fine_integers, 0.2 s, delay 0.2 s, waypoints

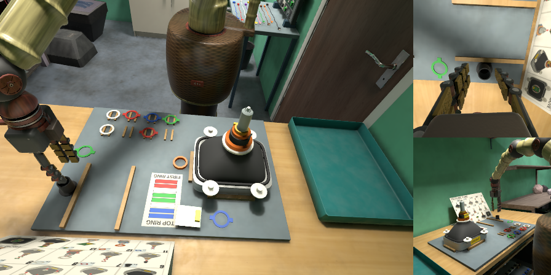R 771 -267 883, -1 1 -100, 98 22 -1, 52. Base. Camera 1040 96 1400, -66 -1 -75, -13 99 10
77115,-26741,88331,-19570,-24349,-18,5206,0,0,0

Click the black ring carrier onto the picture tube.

77908,-29007,85265,-18629,-25201,-16,5207,62,11,-2
